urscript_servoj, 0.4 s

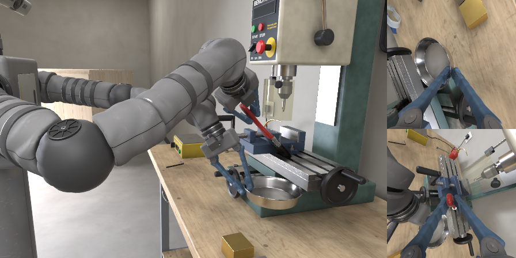R joints 72 52 -51 93 -111 71 94, 692 -227 295, 60 57 -56, 72 -6 70, 13. L joints 83 -19 -85 43 -135 71 -81, 669 -267 102, 44 -33 -84, -67 50 -55, 4. Camera 320 -916 418, 28 94 -21, 96 -29 1
servoj([1.2582, 0.9153, -0.8849, 1.6285, -1.9456, 1.2323, 1.6365]) # right
rq_move(229) # right
servoj([1.4459, -0.3320, -1.4867, 0.7454, -2.3479, 1.2314, -1.4098]) # left
rq_move(246) # left

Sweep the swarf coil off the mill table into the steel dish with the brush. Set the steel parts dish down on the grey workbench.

servoj([1.2502, 0.9174, -0.8850, 1.6321, -1.9453, 1.2273, 1.6380]) # right
rq_move(255) # right
servoj([1.4450, -0.3278, -1.4867, 0.7537, -2.3524, 1.2271, -1.4022]) # left
rq_move(255) # left
